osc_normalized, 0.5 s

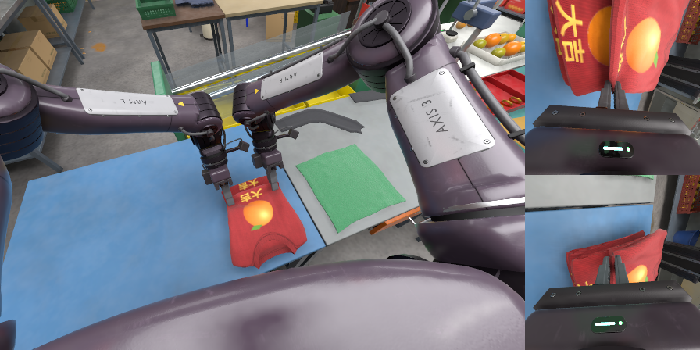R 430 -119 88, -52 -9 -85, -84 -13 53, 8. L 408 20 86, -51 -12 -85, -84 -12 53, 5. Base. Camera 126 -16 622, 54 -12 -83, -22 -98 0

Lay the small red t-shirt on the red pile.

[0.020, 0.001, -0.018, 0.000, 0.006, -0.001, 0.85, 0.020, 0.007, -0.022, -0.004, 0.011, 0.000, 0.95, 0.000, 0.000, 0.000]
